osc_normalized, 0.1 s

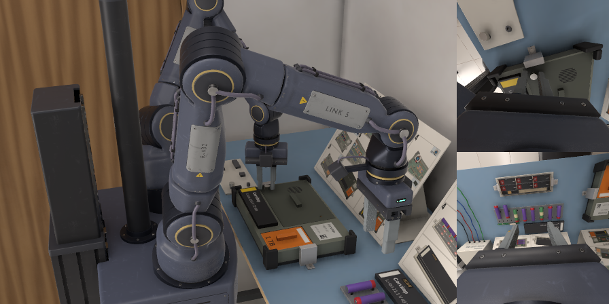R 375 -341 242, 0 0 -100, 0 100 0, 60. L 336 193 61, 0 0 -100, 93 -36 0, 22. Base. Camera -84 -1099 845, 21 87 -45, 97 -25 -3

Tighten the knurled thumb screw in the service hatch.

[0.000, -0.002, 0.000, 0.000, 0.000, 0.000, -0.09, 0.000, 0.000, 0.000, 0.000, 0.000, 0.353, 0.59, 0.000, 0.000, 0.000]
